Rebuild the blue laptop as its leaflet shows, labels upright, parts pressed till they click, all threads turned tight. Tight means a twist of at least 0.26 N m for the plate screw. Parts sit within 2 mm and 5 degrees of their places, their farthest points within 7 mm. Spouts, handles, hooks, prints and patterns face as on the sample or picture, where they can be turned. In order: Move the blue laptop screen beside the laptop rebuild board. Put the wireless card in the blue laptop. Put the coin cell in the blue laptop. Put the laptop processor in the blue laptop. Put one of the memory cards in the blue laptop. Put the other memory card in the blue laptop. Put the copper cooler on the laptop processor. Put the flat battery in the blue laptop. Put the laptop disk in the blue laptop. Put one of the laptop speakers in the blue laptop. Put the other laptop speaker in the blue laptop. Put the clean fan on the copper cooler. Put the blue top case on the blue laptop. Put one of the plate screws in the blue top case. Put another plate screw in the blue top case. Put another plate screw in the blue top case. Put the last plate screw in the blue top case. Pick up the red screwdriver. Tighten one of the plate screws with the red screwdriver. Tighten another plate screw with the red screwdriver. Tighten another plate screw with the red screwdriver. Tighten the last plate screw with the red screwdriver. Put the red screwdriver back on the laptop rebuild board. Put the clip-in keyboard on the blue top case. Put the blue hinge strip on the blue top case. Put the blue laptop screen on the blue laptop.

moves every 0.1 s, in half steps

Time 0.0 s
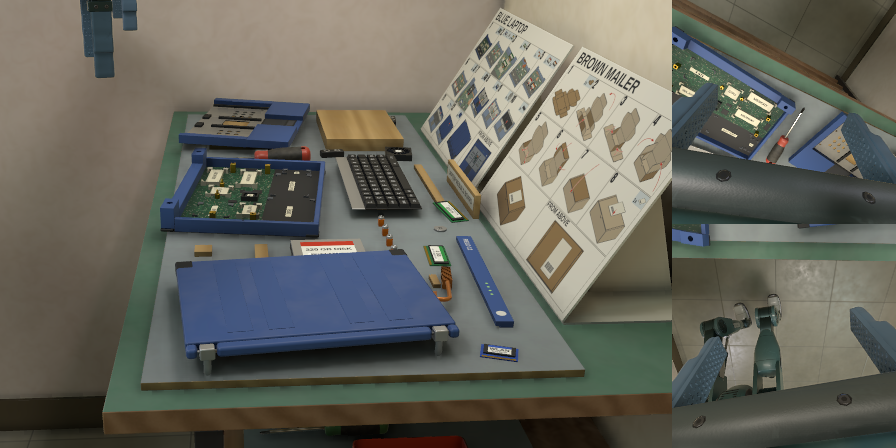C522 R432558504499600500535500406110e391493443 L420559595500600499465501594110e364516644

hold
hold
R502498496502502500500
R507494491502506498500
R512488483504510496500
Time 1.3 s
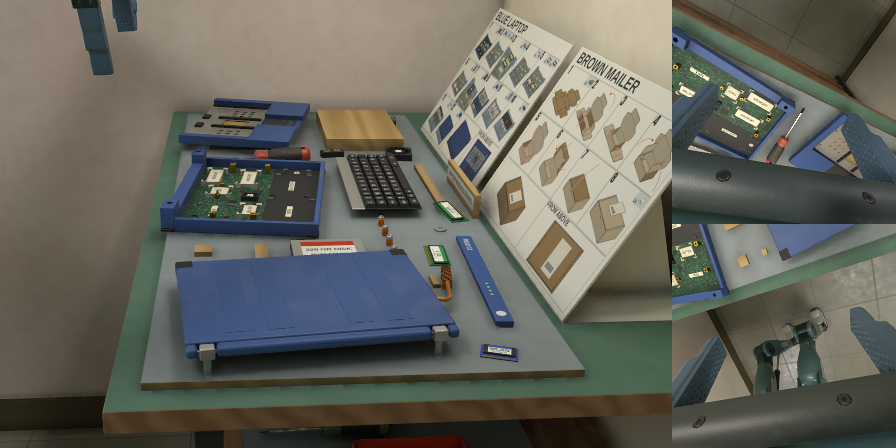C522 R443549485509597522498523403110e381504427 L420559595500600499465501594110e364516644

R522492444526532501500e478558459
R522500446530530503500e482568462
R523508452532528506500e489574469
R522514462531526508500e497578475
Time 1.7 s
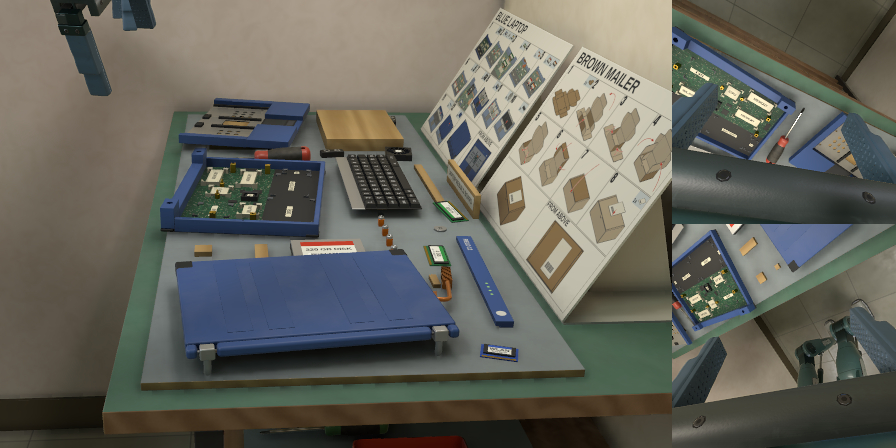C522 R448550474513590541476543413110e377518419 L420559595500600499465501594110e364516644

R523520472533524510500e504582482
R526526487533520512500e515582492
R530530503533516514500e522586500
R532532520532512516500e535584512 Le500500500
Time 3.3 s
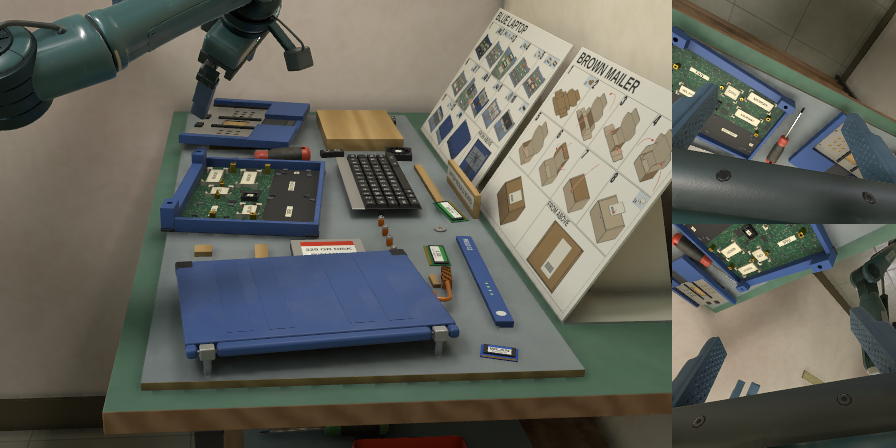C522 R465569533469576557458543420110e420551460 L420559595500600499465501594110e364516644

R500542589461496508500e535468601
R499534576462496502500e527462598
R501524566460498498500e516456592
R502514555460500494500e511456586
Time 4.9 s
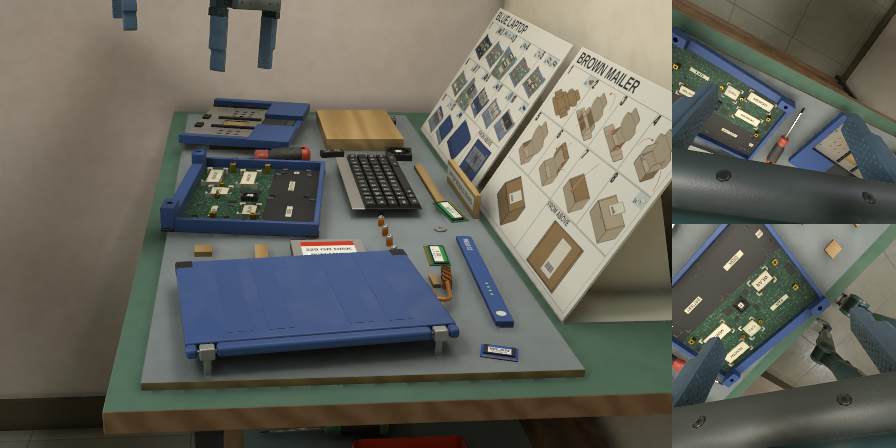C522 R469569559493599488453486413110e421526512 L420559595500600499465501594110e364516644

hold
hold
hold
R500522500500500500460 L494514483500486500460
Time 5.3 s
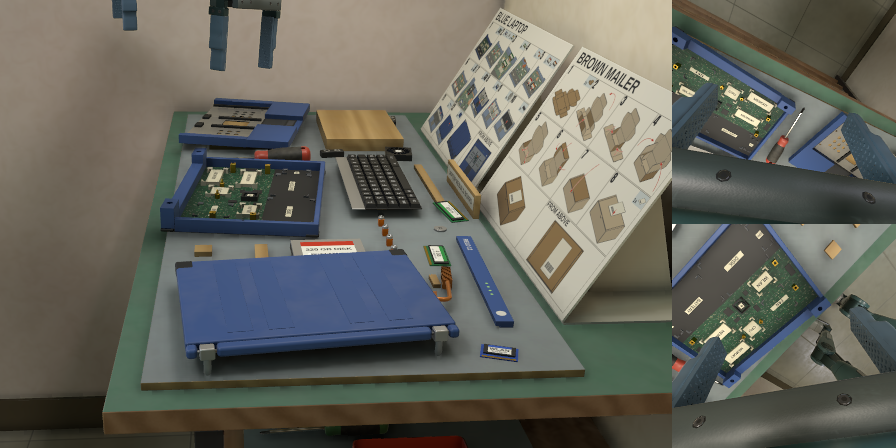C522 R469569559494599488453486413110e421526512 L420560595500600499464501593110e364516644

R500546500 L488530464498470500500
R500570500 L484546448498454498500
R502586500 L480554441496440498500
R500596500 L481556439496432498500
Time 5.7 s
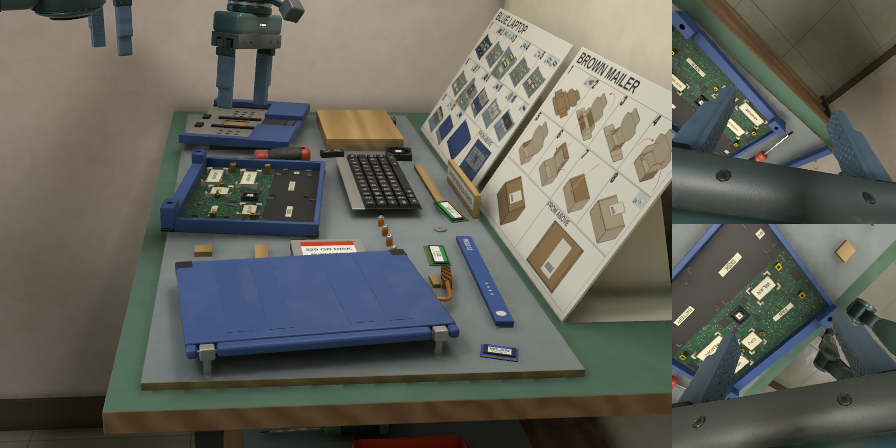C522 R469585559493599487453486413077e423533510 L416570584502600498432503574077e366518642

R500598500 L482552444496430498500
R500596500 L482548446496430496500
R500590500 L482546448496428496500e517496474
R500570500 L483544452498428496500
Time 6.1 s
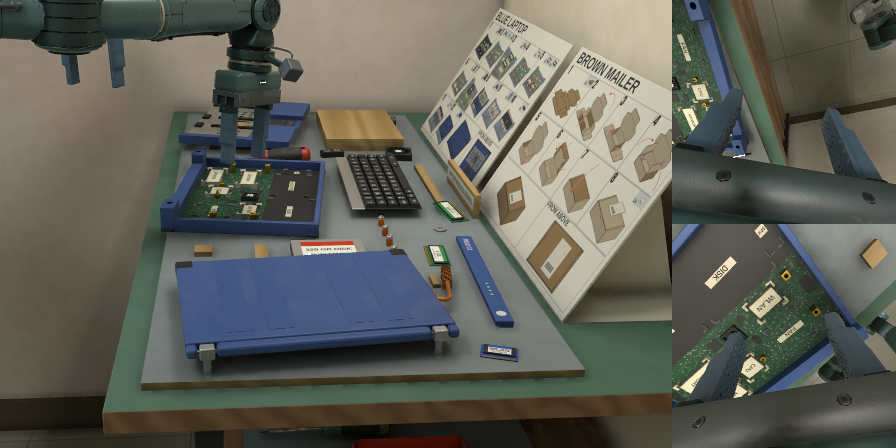C522 R468605559493599487453486413070e423543510 L413580572506600498405506530070e370518638

R500548500 L485542454498430496500
R500524500 L483542452498430496500
L483544452500428496500
L483546452500428496500
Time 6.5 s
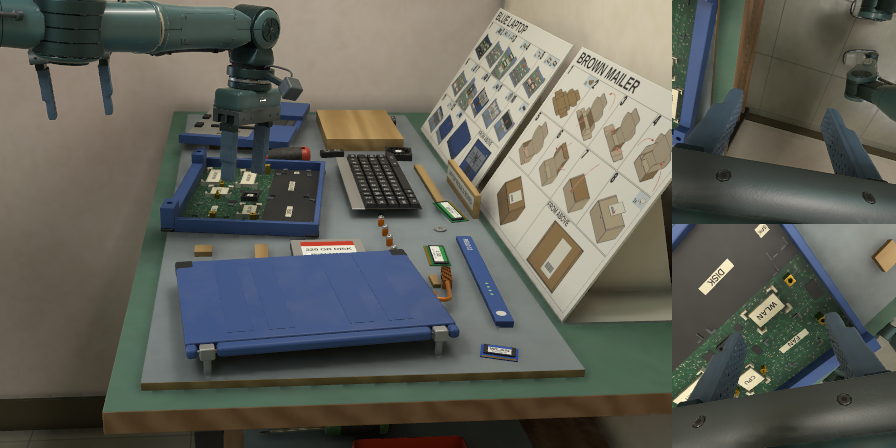C522 R468610559493599487453486413070e423546510 L409589562509600502403509478070e375519629

L483546452500430496500
L483546450500430496500
L482548448502428496500
L480552443502430496500
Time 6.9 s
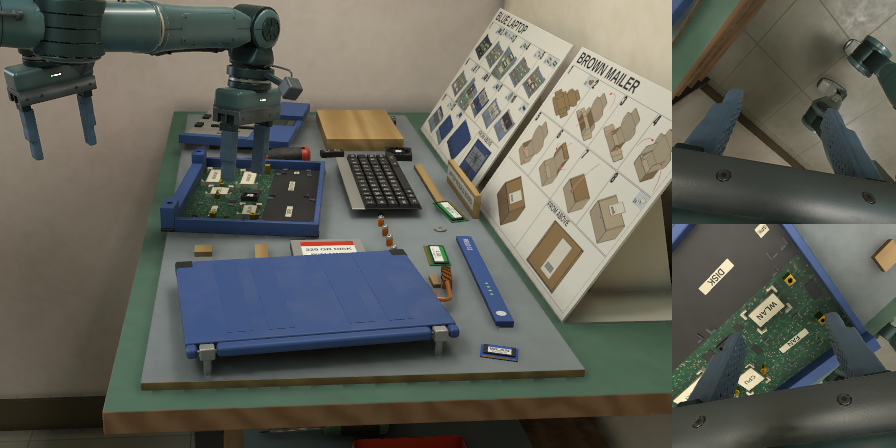C522 R468610559493599488453486413070e423546510 L405600550508599507427511433070e381521617

L478554443502436496500e521518424
L481544452502450496500
L486532464502466498500
L492518481500482498500
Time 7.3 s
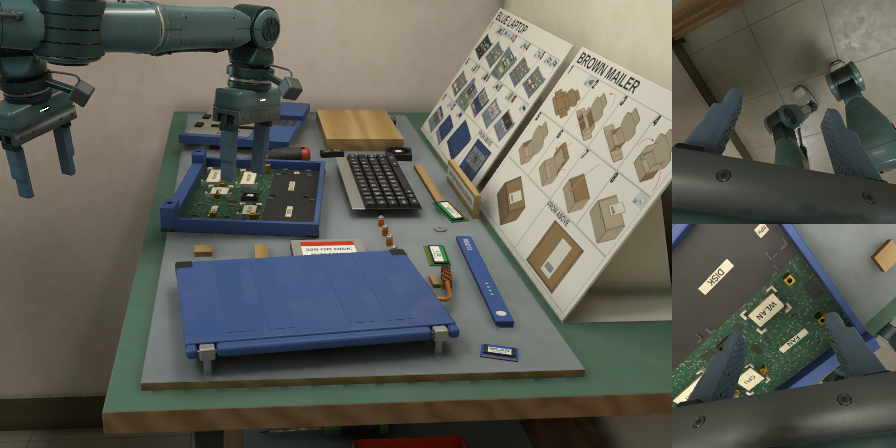C522 R468610559493599488453486413070e423546510 L402609541507599512452513413070e384525603

L497506494
hold
hold
hold
B503497498
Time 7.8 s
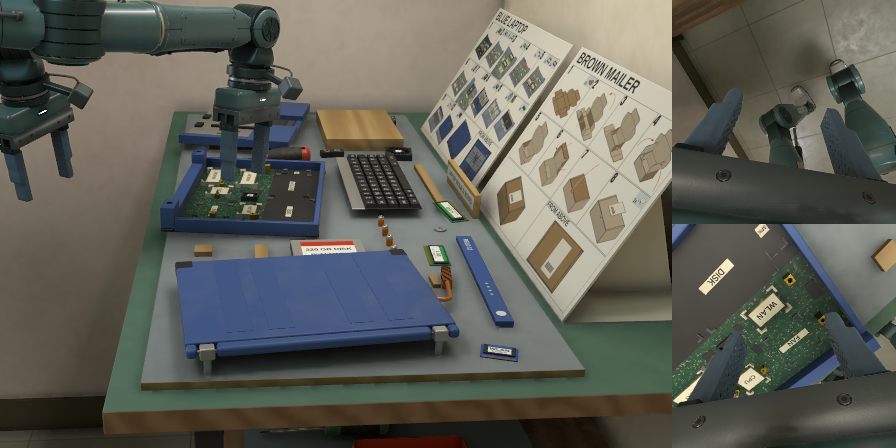C522 R468610559493599488453486413070e423546510 L402609541507599512453514413070e384525602

B507492495
B512487491
L502502498 B517482487
B522477484
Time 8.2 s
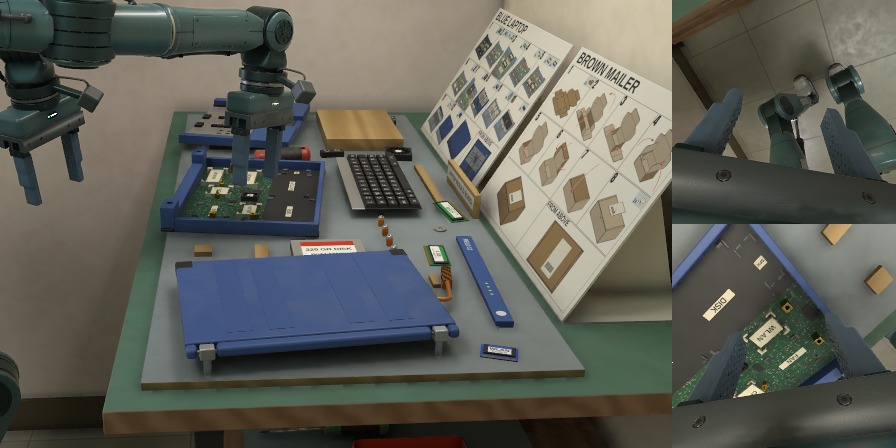C522 R475609553493599488451486414070e428546504 L408609536508599511451514414070e392525597

R502502500 B526472482
B529468479
B531466477
B532464476
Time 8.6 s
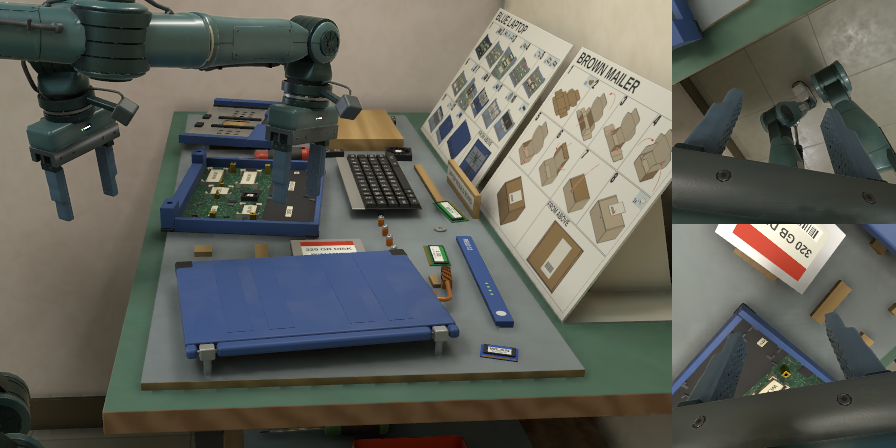C522 R492610535492599488446486417070e442546490 L423609522508599511446514417070e411525584

B533462475
B534462474
B534463475
B533464476
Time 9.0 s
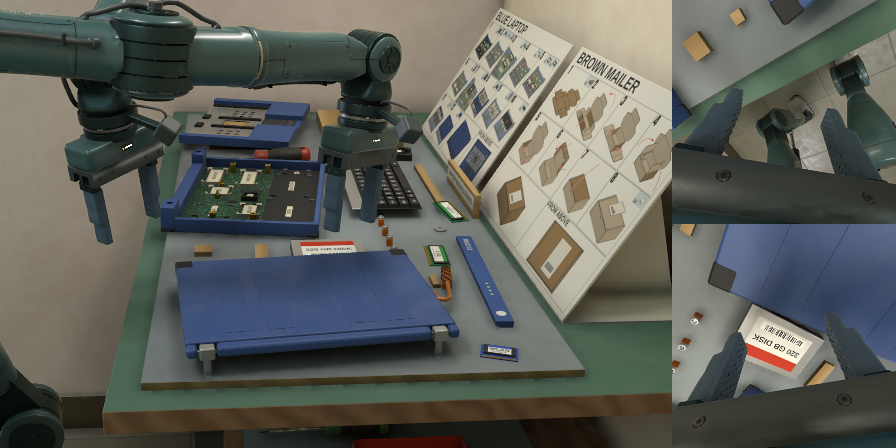C522 R510610511491599489440486421070e457546470 L441609503509599510440514421070e434525567

B530466477
B527469479
B525473482
B521478485
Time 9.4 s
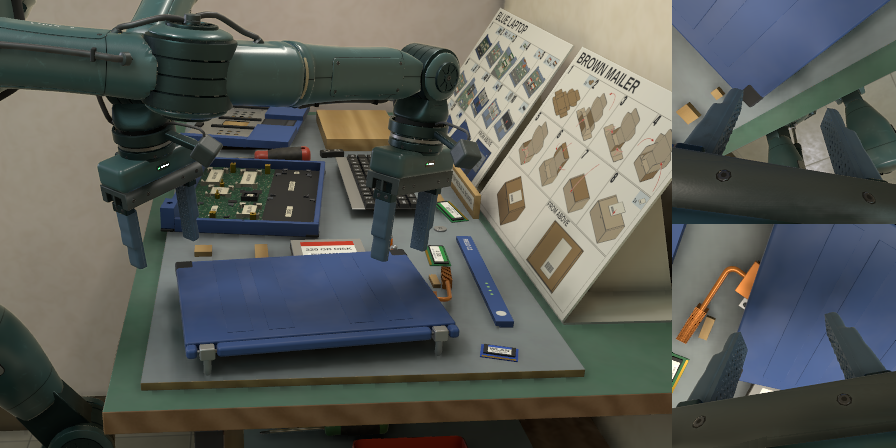C522 R524610490491599490435486425070e468546453 L455609487509599510435514425070e451525551

B517482487
B512487491
B507493495
hold
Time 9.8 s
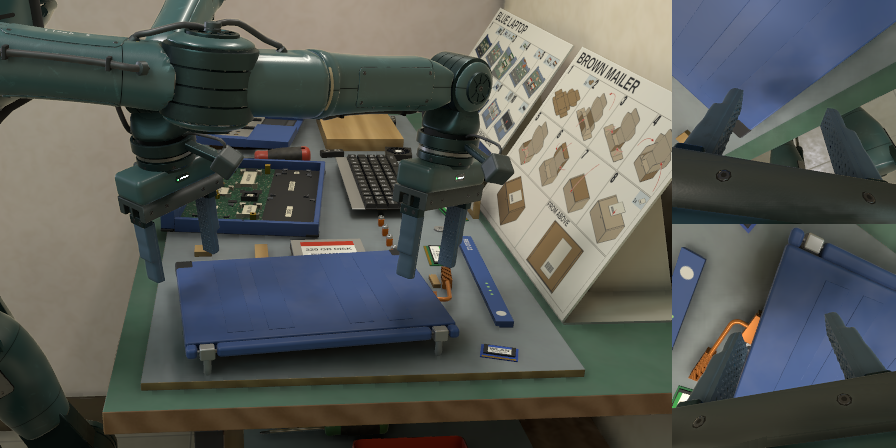C522 R530610481490599490433486427070e473546445 L461609479510599510433514427070e459525543

hold
hold
hold
hold
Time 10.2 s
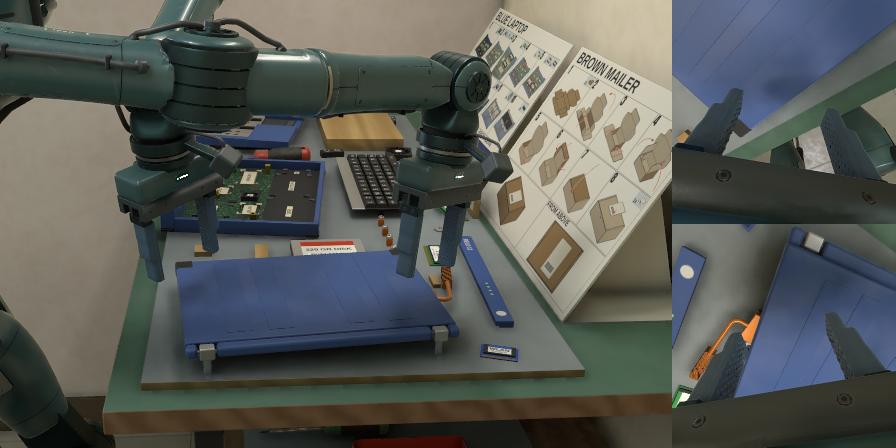C522 R530610481490599490433486427070e473546445 L460609480510599509433514427070e459525543

hold
R498514504 L506514503
R497530506500498500500 L513528506
R500538504 L513536506
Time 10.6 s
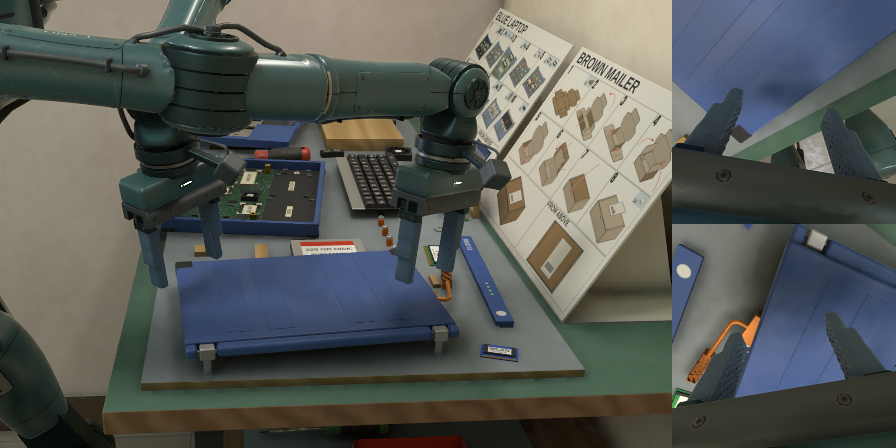C522 R529613482490599490433486427070e473548446 L462612480510599509433514427070e459527543

R500536502 L508536503
R500530500 L502530500
R498524500 L500522500
R496512500 L504512502
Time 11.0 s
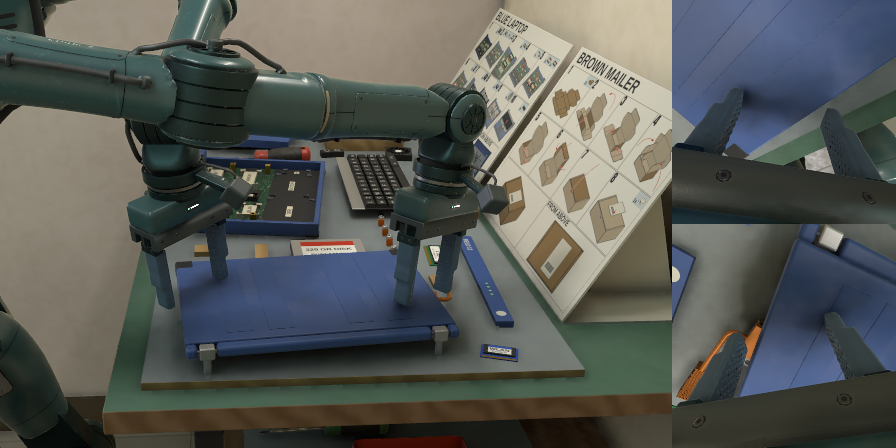C522 R529619482490599490433486427070e472551447 L463618481510599510433514427070e460531543

R490504499 L510504503
R486500496500500502500 L514500502
R486500496 L512500501
R488502497 L514498502
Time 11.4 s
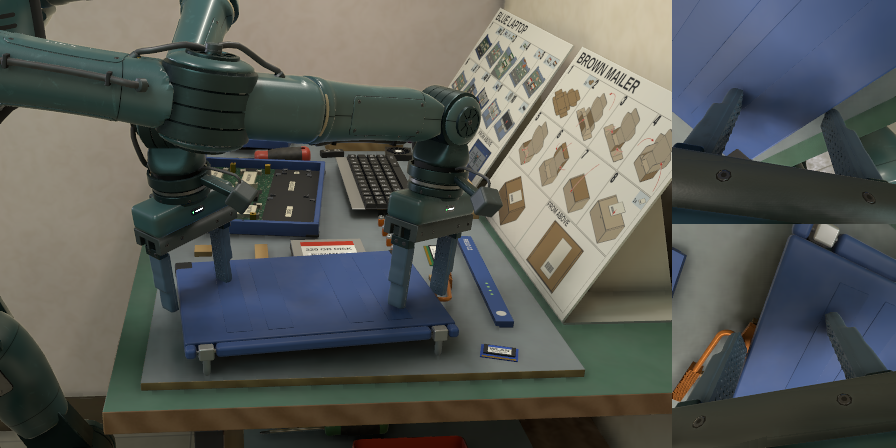C522 R528619481491599489433486427071e473551444 L464619481509599510432513427071e460532543

L514498504
L514498504498498498500
hold
R492500501 L514496504
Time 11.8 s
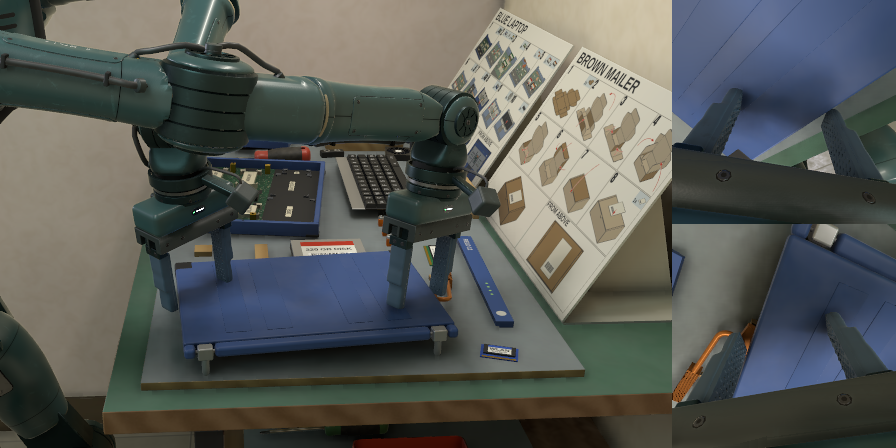C522 R528619481491599489433486427071e473551443 L464619481508599509432512428071e460532543

R492486501 L514484502
R490470499 L512468503
R487456494500502502500 L507454507498502496500
R479450488500508502500 L501448512498508496500
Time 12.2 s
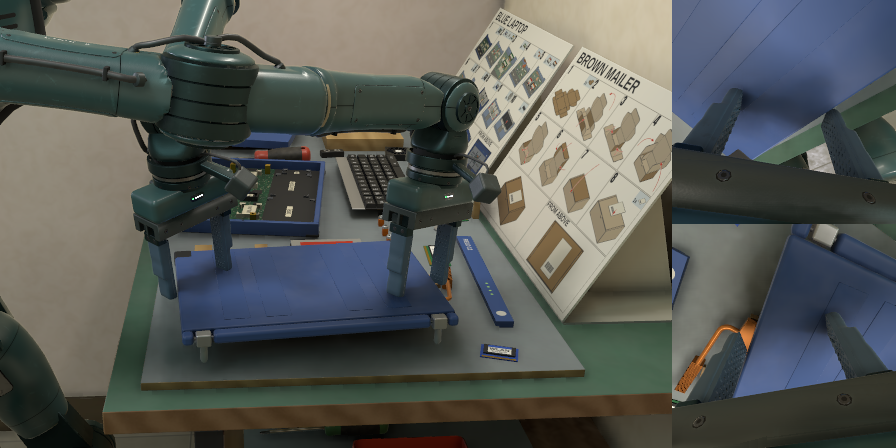C522 R527614481491599489431486428071e473549441 L464614481508599509431512429071e460529545

R469462472502518504500 L494458519498518498500
R460476461502528504500 L491472529500526498500
R455490457502534504500 L490484531500532498500
R453494456502534504500 L494490534498532498500
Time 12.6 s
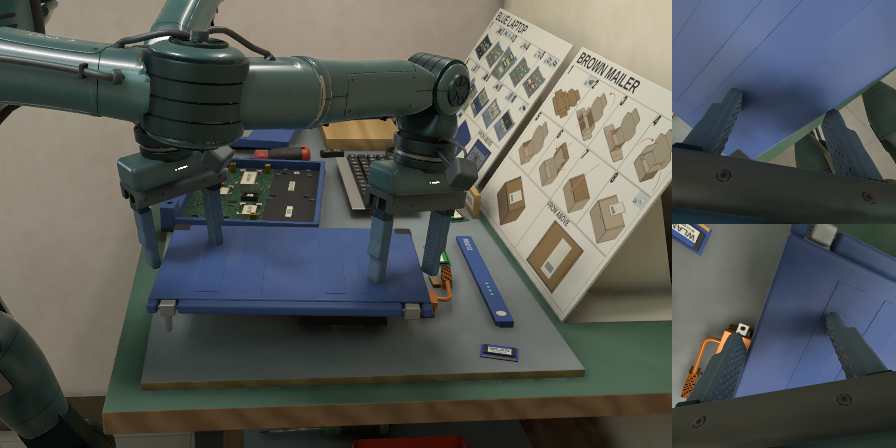C522 R521609473489599491418486444072e472546428 L459608486510599508418512444072e460524551

R450498458503532506500 L496492532498532498500
R450498460504532504500 L501494530498532498500
R448500462502534504500 L505494529498534498500
R447500466502534504500 L507494527498534498500
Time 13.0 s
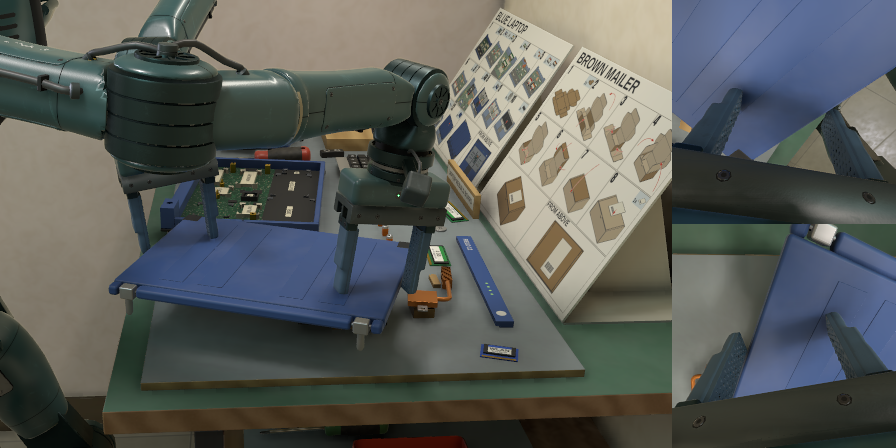C522 R513609463487599495406486468071e468546413 L457607493511599504406512468072e459522558

R445500468504532504500 L509494525498532498500
R443500469504532504500 L511494523498532498500
R441500471504532504500 L514494522498532498500
R441498473504532504500 L516496518498532498500
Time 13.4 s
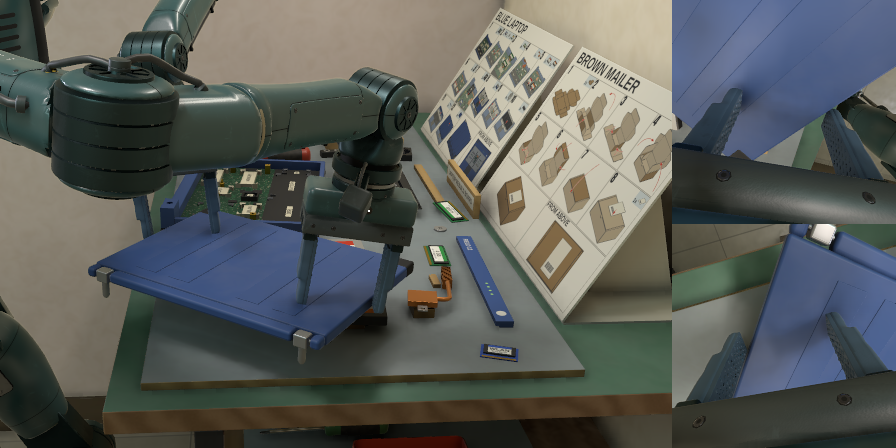C522 R503609455485599499401485494072e461547400 L457607499511599502401511494072e459522566

R440498477504532504500 L516496516498532498500e493490523
R438500479504532504500 L519494514498534498500e493492525
R436500481504532502500 L519492510498534498500e495498528
R434498482504532502500 L519494508498532500500e495500524
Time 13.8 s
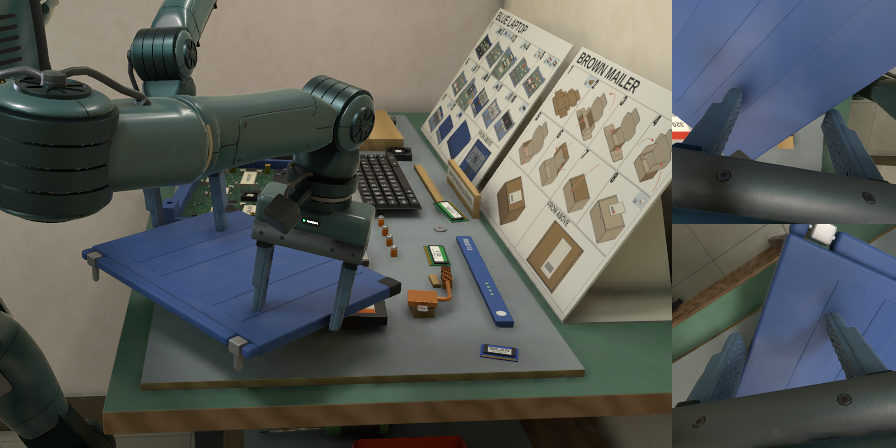C522 R492609449485599503403485520071e453547389 L459607503511599500403511521072e457521571

R433498486504532502500 L520494504496532500500e496500522
R433498490504532502500 L520494502496532500500e496502520
R430500492504532502500 L520494498498534498500e497500512
R430500494504532502500 L519496494498534498500e499504508
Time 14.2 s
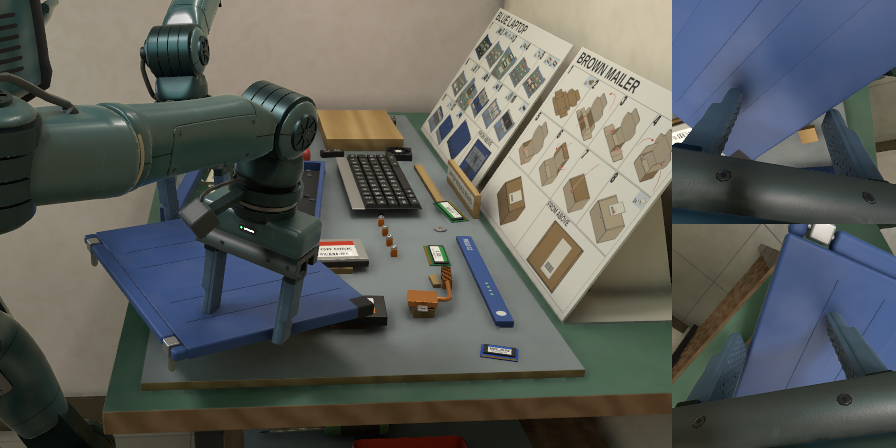C522 R479610444486599507412484545072e442546380 L462607505510599497412510546072e457521575

R428502496506532501500 L519498490496532500500e499504506
R430506500506532501500 L517502488496532500500
R433516505504532500500 L522512486496534500500
R443524508504530500500 L524520485496532500500
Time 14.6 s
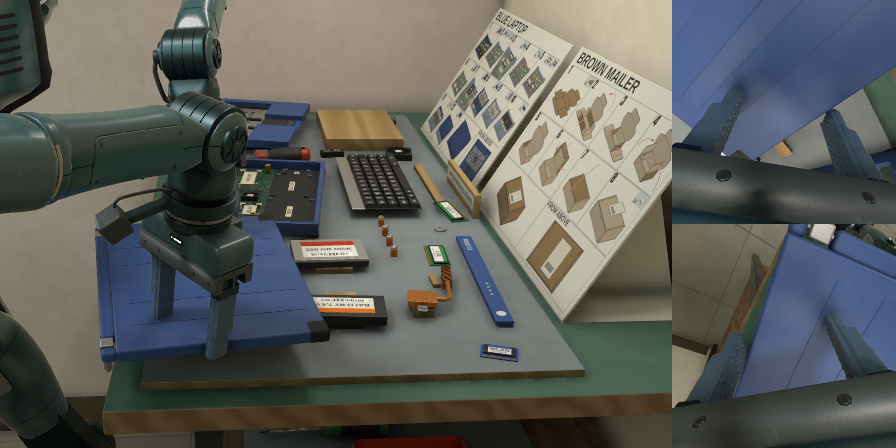C522 R465612441488599511427484567072e431546373 L465609505509599495427510568072e457523576

R463528510506518501500 L518526486496520500500
R481526512506508501500 L511524487496508500500
R493516511 L506514487496502500500
hold
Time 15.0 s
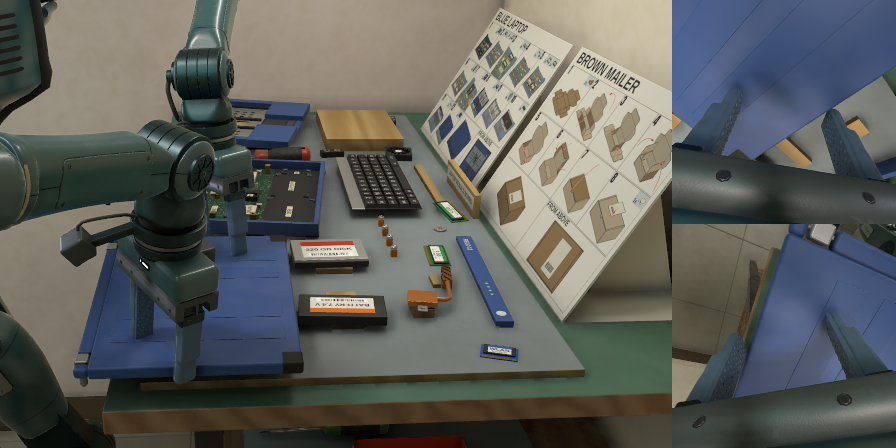C522 R460617441489599513436483575072e428547371 L468614505509599495435510575072e458527575

R499496512504496498500
hold
R499496512 L501496488
R499502510 L499504488
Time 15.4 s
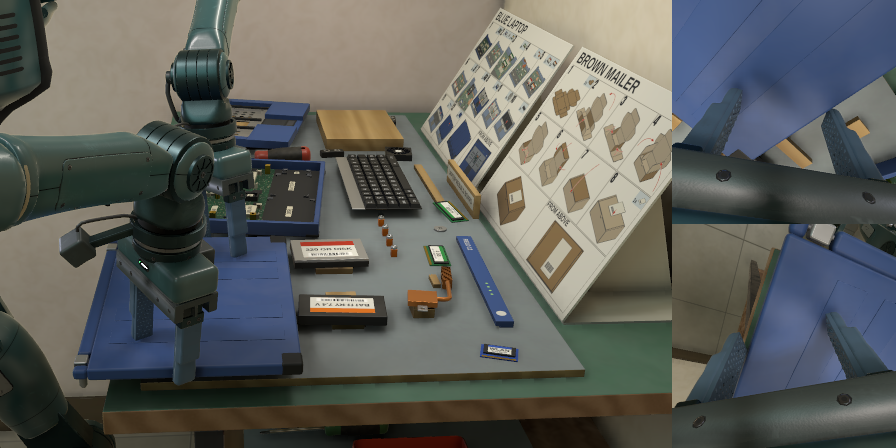C522 R460618441489599513436483575072e428547371 L468614505509599495435510575072e458527575

R497510510 L500512486
R497516508 L498516486
R499520510 L500518486
R499518510 L499518488
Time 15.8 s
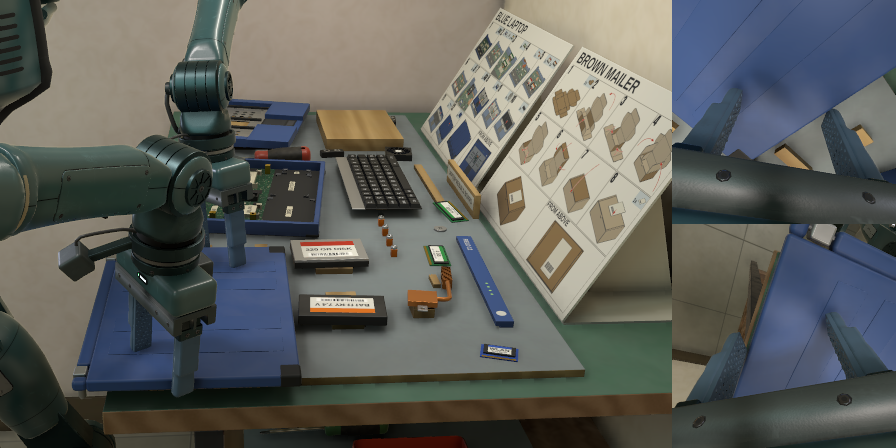C522 R459621441490599513435483575072e428548371 L467618504509599495435510575072e459529574

R499516510 L499516488
R499510512 L499510488
R499506512 L501506488
R501502512
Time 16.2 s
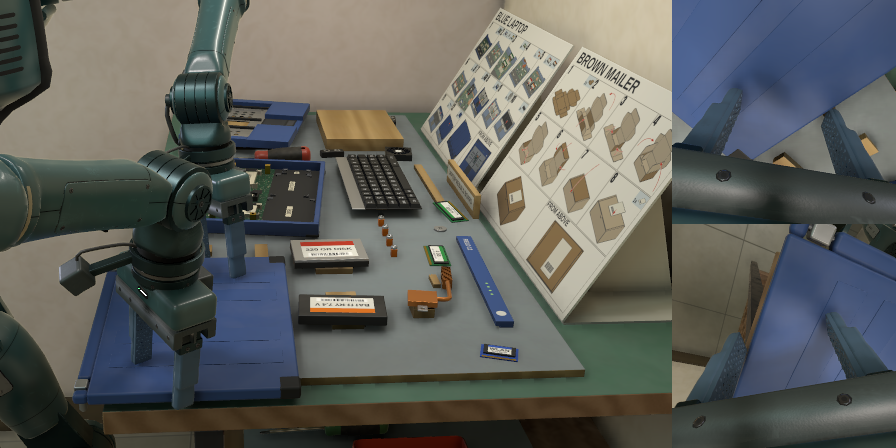C522 R459624441490599513435484575071e428549372 L467621504509599495435510575072e459531573

hold
R499502512504496500500
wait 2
R499502506 L501500494
R500500500 L500500502
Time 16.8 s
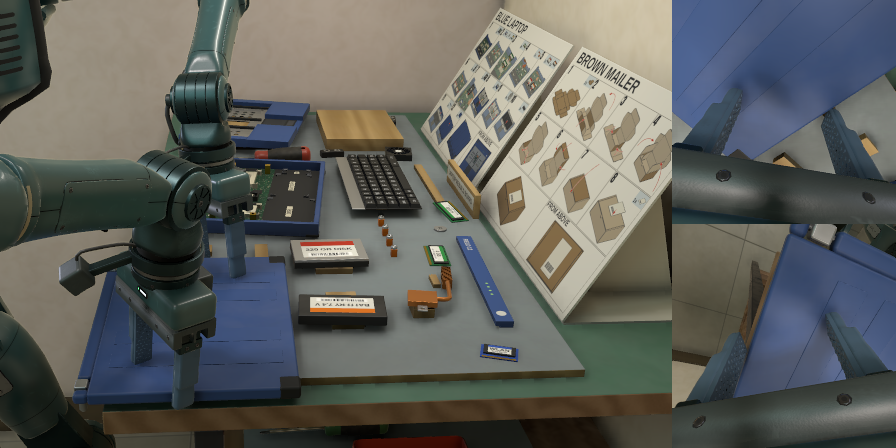C522 R459624441490599513435484574071e428549372 L467621504509599494435510575071e459531574

R501498494 L499496506
R501492490 L499490510
R501476488 L499474510498500500500
R501462492500500500500 L499460506
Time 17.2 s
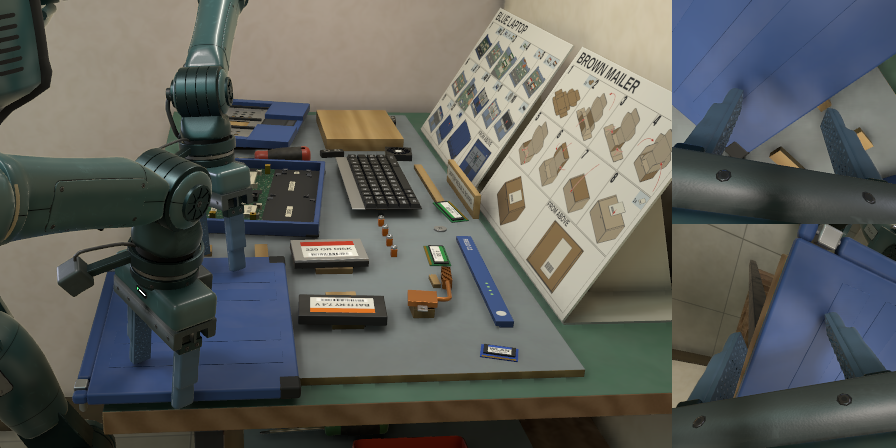C522 R459622439489598514434482573070e426548370 L467619506509599493434512575070e458530577

R500452496500502500500 L498450502
R505448494500506500470 L503444506500496500460e489462513
R527452473498514498500 L518446534502492502500e480462534
R550460445496522498500 L533454566502488502500
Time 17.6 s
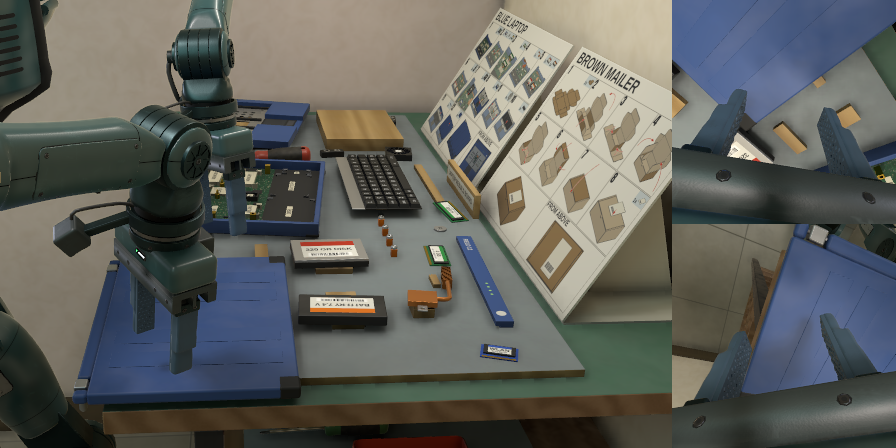C522 R462612436491599514438484577058e423545369 L469607509509599493433511573059e455522581

R564476429496530500500 L545470588502484502500
R571492423496534500500 L550486596502482502500
R573500420494536497500 L551494598502480502500
R574502418494540497500e506494501 L551494600502480502500
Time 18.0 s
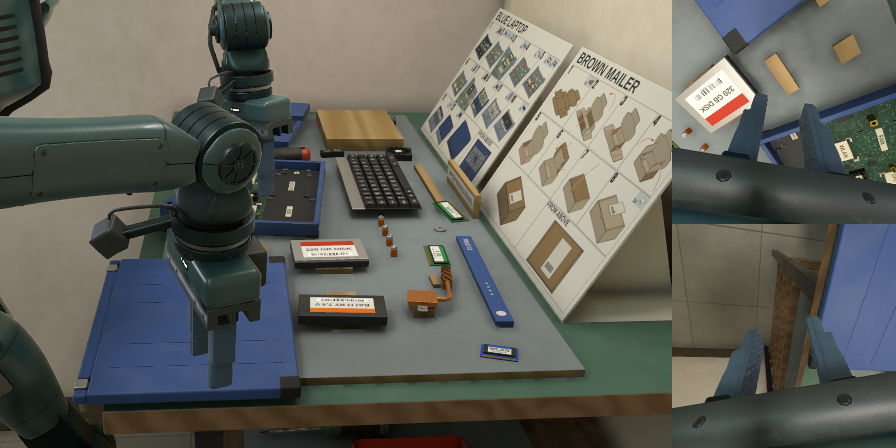C522 R477609420495599513458487590040e420544368 L479603529508600495423509564030e447522597

R574500418492542497500e514494504 L551494600502478504500
R576500418492542499500 L551494600502478504500
R574500418492544499500 L551494600502478502500
R573500420494544499500 L551494600502476502500e475502529
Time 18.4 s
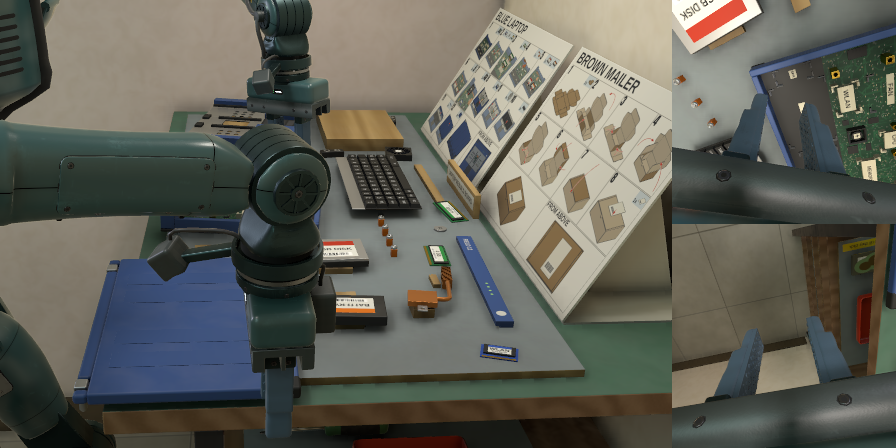C522 R491609405499600509484491598040e425543369 L488602549506600497415507552030e439523607

R571500419494542499500 L549494600502476504500
R574500418492542499500 L551492598502478504500
R574502418492540501500 L551494600502478502500
R571502419494538501500 L551494598502478502500
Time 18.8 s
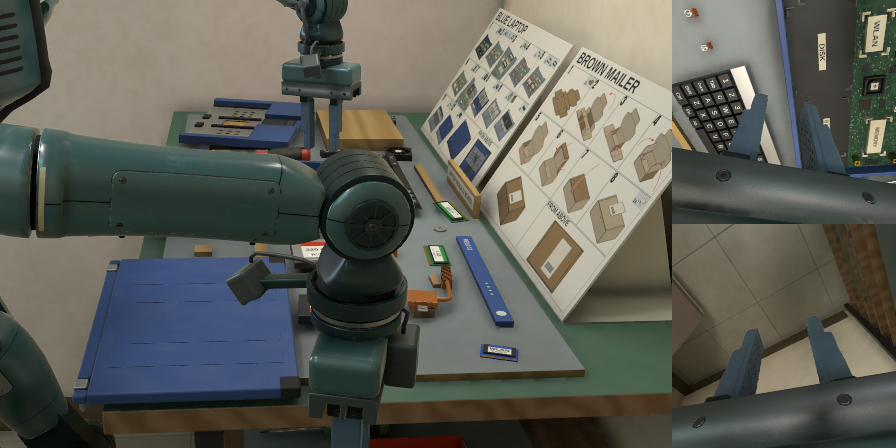C522 R509609385500600504519496598040e434544374 L500600573504600498406504535030e436525611

R567502425494532501500 L548496594502480502500
R564504429494526499500 L546494592502482502500
R548514449496520500500 L548494592502484502500
R527524471496514500500 L548494590500486502500
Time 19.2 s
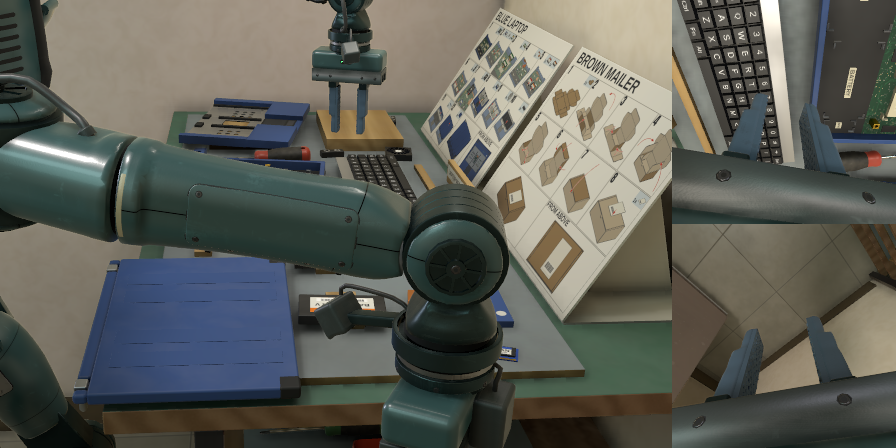C522 R521610371500600501539499592040e448546384 L510599594501600499402502522030e437528610

R514522485498508500500 L540494577500488502500
L528496557502492500500
L517498532502496500500
L507498511
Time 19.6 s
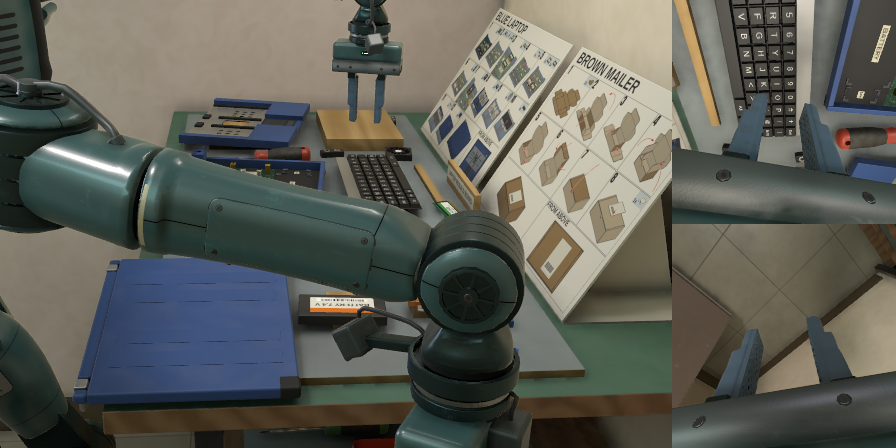C522 R523613369500600500542500591040e451548387 L516598606500600499401500516030e442531607

hold
L500500500
hold
B500502501
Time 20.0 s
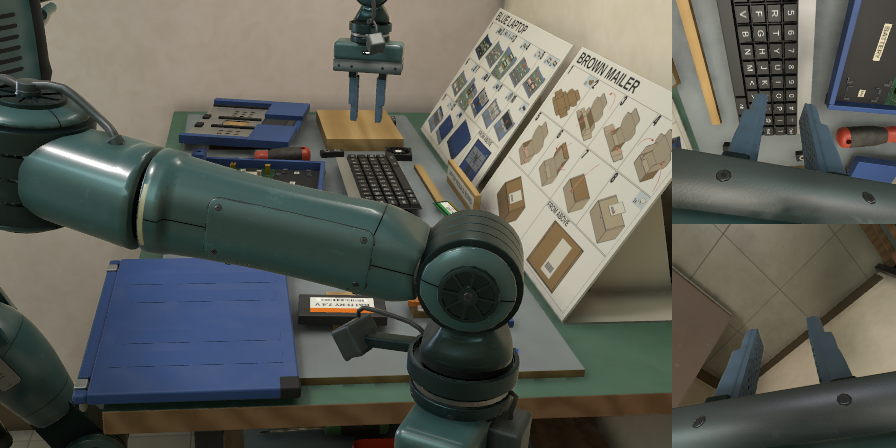C522 R523613369500600500542500591040e451548387 L516598607500600500401500515030e442531606

B501506503
R500500502 B503511506
B505517509
B506521511
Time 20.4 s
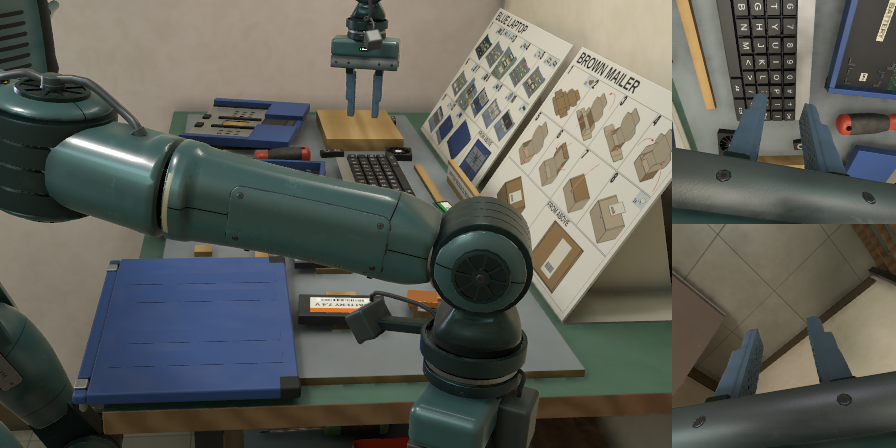C522 R527613378500600500540500591040e453548393 L514598615500600500401500513030e441531612

B507525514
B508529516
B509532517
B509535518
